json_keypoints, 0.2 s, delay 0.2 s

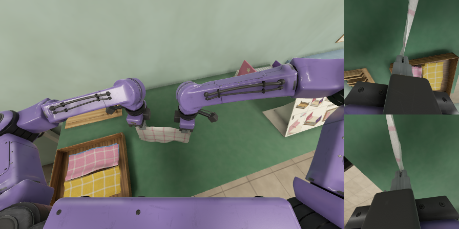R 380 -53 201, 0 0 -100, 100 -9 0, 2. L 397 130 202, 0 1 -100, -100 9 0, 2. Base. Head 0 55. Camera 122 1 683, 57 0 -82, 0 -100 0
{"right": {"points": [379.8, -53.7, 320.9, 369.2, -52.5, 200.8, 391.5, -54.5, 200.9]}, "left": {"points": [396.4, 128.9, 321.9, 385.4, 130.8, 201.9, 407.7, 128.8, 201.9]}, "base": [0.0, 0.0, 0.000], "head": [0.000, 0.960]}

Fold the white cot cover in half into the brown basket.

{"right": {"points": [378.1, -53.2, 321.0, 366.9, -51.6, 200.9, 390.8, -53.7, 201.0]}, "left": {"points": [395.7, 129.5, 321.2, 383.6, 131.8, 201.3, 407.1, 129.6, 201.2]}}
